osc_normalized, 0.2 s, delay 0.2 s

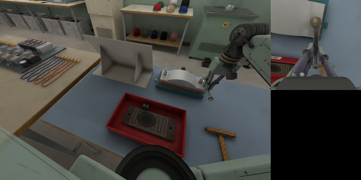R 712 -159 968, 0 0 -100, 21 -98 0, 13. Base. Head 24 48. Camera 228 32 1344, 61 27 -74, 41 -91 0

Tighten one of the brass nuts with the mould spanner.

[0.014, 0.127, 0.006, 0.005, 0.001, -0.412, 1.00, 0.000, 0.000, 0.000, 0.000, 0.000]
